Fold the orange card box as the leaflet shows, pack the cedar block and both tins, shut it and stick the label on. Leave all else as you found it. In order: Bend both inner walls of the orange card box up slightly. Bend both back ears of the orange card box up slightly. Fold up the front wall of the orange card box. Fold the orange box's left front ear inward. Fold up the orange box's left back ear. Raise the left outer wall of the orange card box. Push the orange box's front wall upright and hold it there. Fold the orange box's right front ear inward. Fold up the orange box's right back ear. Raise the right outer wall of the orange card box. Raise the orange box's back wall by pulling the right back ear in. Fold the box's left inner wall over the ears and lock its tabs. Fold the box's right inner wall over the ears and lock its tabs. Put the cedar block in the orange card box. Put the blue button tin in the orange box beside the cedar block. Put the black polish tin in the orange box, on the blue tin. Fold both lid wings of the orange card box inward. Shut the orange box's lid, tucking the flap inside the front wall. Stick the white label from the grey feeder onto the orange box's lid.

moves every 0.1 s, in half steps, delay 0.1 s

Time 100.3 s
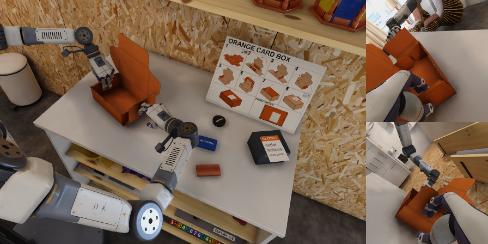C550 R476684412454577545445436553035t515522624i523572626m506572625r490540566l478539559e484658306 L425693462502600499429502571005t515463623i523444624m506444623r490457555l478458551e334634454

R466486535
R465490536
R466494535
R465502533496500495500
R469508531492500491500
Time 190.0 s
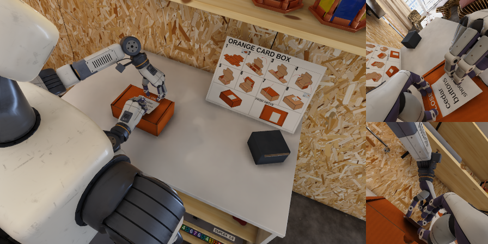C550 R472677419539554575516416552021t516527624i523562625m507563625r490542561l478540556e499680303 L482681440500600500408499540034t515478624i524429625m506428625r490460566l479461560e395649411

R488498474r500500502l500500502e503502485
R483498468t498499500r500500502 Lt499501500i500496501
R485496468t499500500r500500502 Lt499500500
R494492463t500502500l500500501 Lt500499500
R504488459r500499501
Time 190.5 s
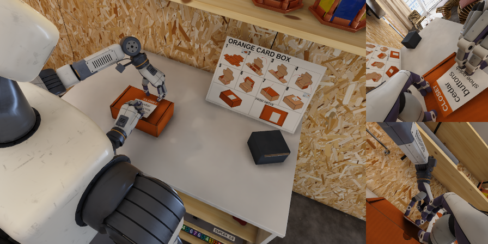C550 R469675411538554575516416552023t514525624i523563625m507563625r490541565l478540558e499681297 L482681440500600500408500540037t514479624i524427626m506428625r490460566l479461560e395649411

R517482456t501503501r500499501 Li500498500
R530476453i501501501l501499501
R547472454t501502500 Li500499500
R563468456t501502500e556492457 L497508500
R571466457e564486458 L497496497
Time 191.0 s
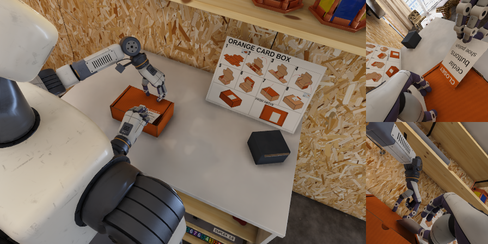C550 R477669400538554575516416553021t515528625i524564626m507563625r490540566l479539560e505681288 L482681440500600501408500540037t515479624i524427626m506428625r490460566l479461560e395649411

R574466457 L495482491t501499500i501500500
R574466457 L488480476i500501500
R565468459 L480488462i500502500
R539480474 L480502462
L485512471
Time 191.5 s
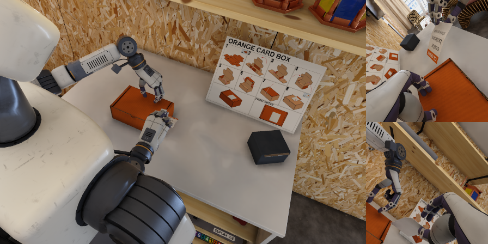C550 R495660389538554575516416553019t515529625i524564626m507563625r490540566l479539560e522676276 L479678434499600501408499540035t515478624i524428626m506428625r490460566l479461560e391650410

R501500502 L491522484
Rt500499499 L496526493
L499518498
L499510498
L497496497i500499500
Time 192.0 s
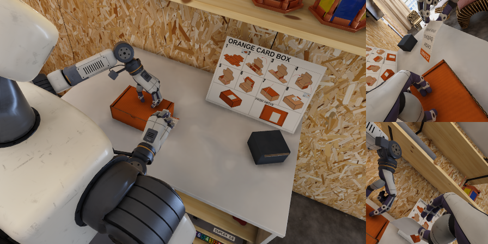C550 R496660388538554575516416552020t515529624i524564626m507563625r490540566l479539560e523675275 L478681431500600501408499540034t515478624i524429625m506429625r490460566l479461560e387652408

L495482491t500501500
L489478478
L481486463
Rt501500501 L480500462
L485510471
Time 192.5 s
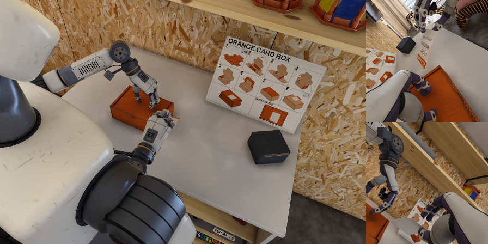C550 R496660388538554575516416553020t515528624i524564626m507563625r490540566l479539560e523675275 L475678425499600501408499540036t515479624i524428625m506428625r490460566l479461560e384652407

L491522481
L496526490
L499518496
Rt499501500
L498510501t500499500
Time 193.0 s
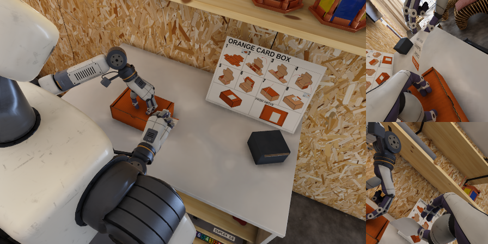C550 R496660388538554575516416552020t516528625i524564626m507563625r490540566l479539560e523675275 L473682422499600501408499540035t515479624i524429625m506429625r490460566l479461560e380654404

Lm500499501
hold
hold
Rt500500499
Rt500497499i500502499m500502500 L498508501t500502500i500497500m500496501
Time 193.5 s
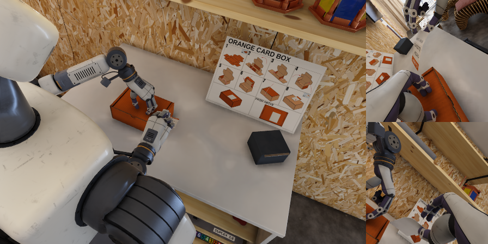C550 R496660388538554575516416552020t515529625i524564626m507563625r490540566l479539560e523675275 L473682422500600501408499540035t515479624i524428625m506429625r490460566l479461560e380654404

Rt500484499i500514500m500514500 L498494501t500515500i500483500m500482501
Rt500468498i499524500m500525500 L498474501t500522499i500477499m500478500
Rt500467497i500521500m500520500 L493458504t500515499i500485499m500480499
Rt500475497m500512500 L481454509499498498500t500505500i500497500m500495500
Rt502487498 L459462517499494496500m500502500
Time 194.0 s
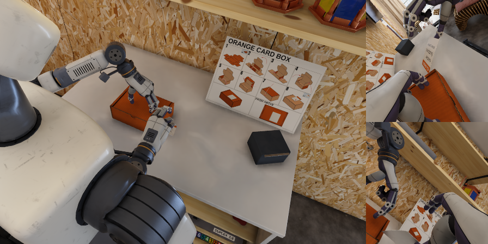C550 R496660388538554575516416553075t515497622i524587626m507587625r490540566l479539560e523675275 L472676422499600501408499540075t515497624i524408625m506406625r490460566l479461560e380653406

L433472526496490493500m500505500
Rt500499500 L418476531498490491500t500499500i500501500
Rt499503501 L417476532498490491500
Rt499506501 L417476532496488490500
Rt499507501 L417476532495488491500
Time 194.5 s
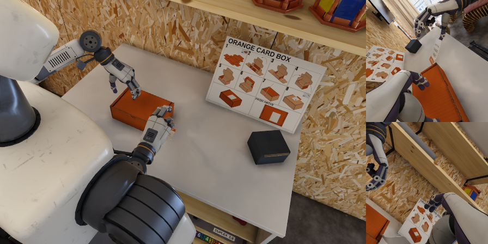C550 R496660388538554575516416553084t516491622i524589625m507589626r490540566l479539560e523675275 L454668430507600499405507531070t515496624i524410625m506411625r490460566l479461560e364648404

Rt499509501 L418476534496488493500
Rt500509501 L418478534498490491500
Rt500508501 L417478532498490491500
Rt500504500 L417478532496488493500
L443484523498492494500
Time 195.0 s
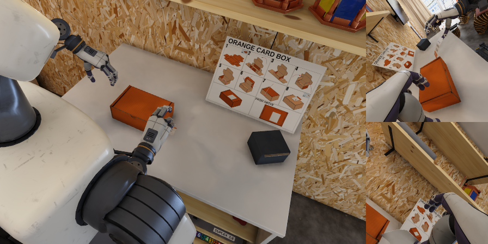C550 R496660388538554575516416553071t515503624i524589625m507589626r490540566l479539560e523675275 L431662438515599497403516521070t515496624i524410625m506411625r490460566l479461560e345641397

Rt499501500 L477494510
hold
Rt500501501
L500500500
hold
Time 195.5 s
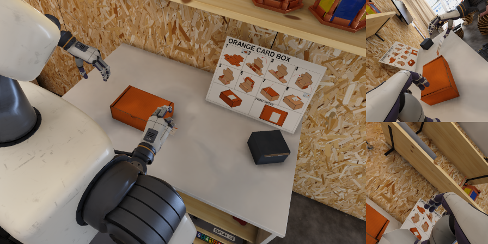C550 R496660388538554575516416553069t515505624i524589625m507589626r490540566l479539560e523675275 L426660440517598497403518518070t515496624i524411625m506411625r490460566l479461560e340638394

Rt500499500
L500500500
hold
Rt500499500
hold
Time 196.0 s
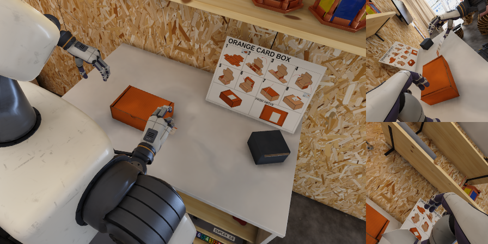C550 R496660388538554575516416553070t515504624i524589625m507589626r490540566l479539560e523675275 L426660440517598497403518518070t515496624i524411625m506411625r490460566l479461560e340638394

Rt501499500
Rt500501500i500492500m500492500
R502502499501498502500i500488500m500488500
R500506497501494504500i500488500m500488500
R500506497501494504500i500488500m500488500
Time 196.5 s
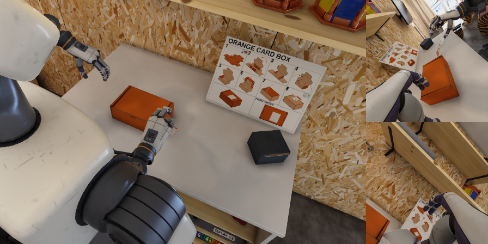C550 R496661388537554575516416552060t515505624i524579625m507580626r490540566l479539560e524675274 L426660440517598497403518518070t515496624i524411625m506411625r490460566l479461560e340638394

R502506496500494503500i500488500m500487500
R500506497500494503500t500503501i499500500m500500499
R500506497501494504500t500508500i499502499m499502499r500500499l500500499
R500506497501496504500t501512500i499501499m499502499r500500497l500500497
R499506496501496504500t501511499m500498499l501500497
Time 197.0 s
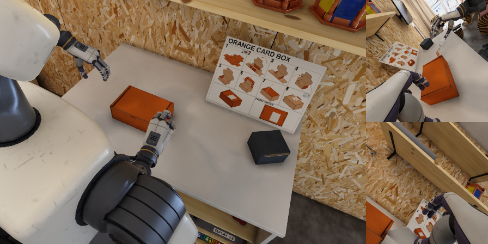C550 R496662388531555578516417553047t515510625i523572625m506572625r490540565l479539559e527673272 L426660440517598497403518518070t515496624i524411625m506411625r490460566l479461560e340638394

R499506496503494503500t501511499i500493500m500493499r500500497l501501497
R502506496501494502500t500509499i500493499m500492499r500500497l501501497
R502506496500494503500t500507499i500493499m500493499r500500497
R500506497501494504500t500506499i500494499m500494499r500500497l500500498
R500506497501494504500t500505499i500495500m500495500r500501497l500500498
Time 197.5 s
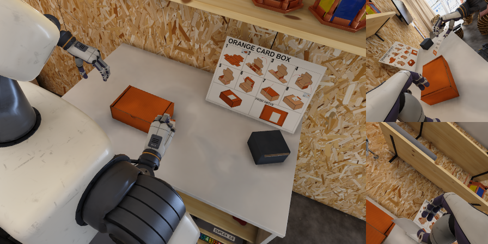C550 R496664387525555580516416553024t516525623i523563624m506563623r490540560l479540554e530671270 L426660440517598497403518518070t515496624i524411625m506411625r490460566l479461560e340638394

R500506497501494504500t500505499i500496500m500496500l500500498
R500506497501494504500t500504500i500496500m500496500r500501498l500501498
R500506497t500504500i500496500m500496500
R500506497500496503500t500504500i500496500m500496500r499501499l500501499
R500504497501494504500t499498502i500508501m500508502r500499509l501498508
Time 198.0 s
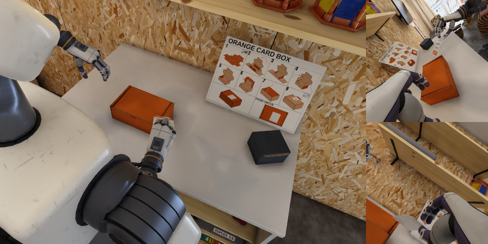C550 R495665386520555581516417553010t516532623i523556624m506556623r491541557l479541552e533669268 L426660440517598497403518518070t515496624i524411625m506411625r490460566l479461560e340638394

Rm500509502r500499509
Rt499496502l500499506
Rt499498501
hold
hold
